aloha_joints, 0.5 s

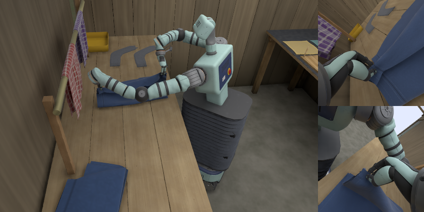R joints 108 19 -62 92 138 -83 -11, 339 163 974, 0 0 -100, -63 77 0, 0, tips 14 40 101, 18 49 105, 2 44 105. L joints 64 59 -4 51 114 -109 -18, 632 458 899, 0 -1 -100, -70 71 -1, 0, tips 15 -38 101, 17 -51 105, 2 -46 104. Torso joints 149. Base. Camera -335 1385 1893, 37 -66 -66, -85 -52 4
[1.116, 1.037, -0.074, 0.889, 1.988, -1.900, -0.322, 0.00, 0.015, -0.038, 0.101, 0.017, -0.051, 0.105, 0.002, -0.046, 0.104, 1.882, 0.331, -1.083, 1.600, 2.412, -1.457, -0.194, 0.00, 0.014, 0.040, 0.101, 0.018, 0.049, 0.105, 0.002, 0.044, 0.105, 0.149, 0.000, 0.000, 0.000]

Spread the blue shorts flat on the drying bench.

[1.115, 1.000, -0.083, 0.875, 1.943, -1.853, -0.351, 0.00, 0.017, -0.064, 0.085, 0.017, -0.027, 0.093, 0.004, -0.036, 0.098, 1.776, 0.394, -1.103, 1.644, 2.370, -1.462, -0.260, 0.00, 0.018, 0.064, 0.085, 0.016, 0.024, 0.092, 0.004, 0.034, 0.098, 0.149, 0.000, 0.000, 0.000]
